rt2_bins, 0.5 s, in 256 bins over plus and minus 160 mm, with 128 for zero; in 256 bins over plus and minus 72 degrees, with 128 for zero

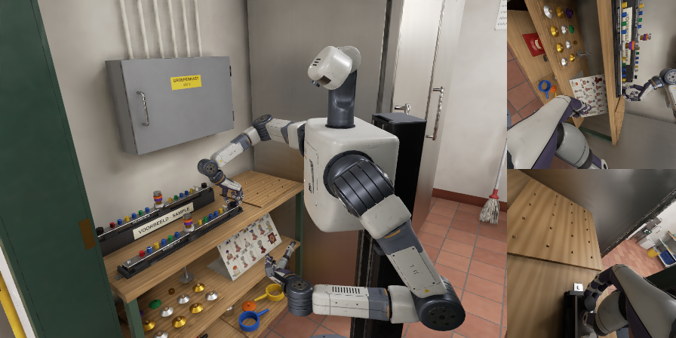R 374 -449 48, 0 0 -100, -95 -33 0, 19, tips 14 27 124, 23 61 125, 6 61 125, -10 41 58, -22 41 54. L 216 -46 53, -29 -92 26, -64 38 66, 96, tips 15 12 123, 21 -106 124, 4 -106 125, -13 -107 122, -28 -104 102. Base. Camera 330 808 662, -4 -94 -34, -100 6 -4

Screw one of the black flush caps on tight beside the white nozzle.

0 128 129 128 128 128 25 244 129 128 129 128 128 128 128 128 128 128 129 126 128 129 126 128 128 128 128 128 128 0 128 128 128 128 128 128 128 128 128 128 128 128 128 128 128 128 128 128
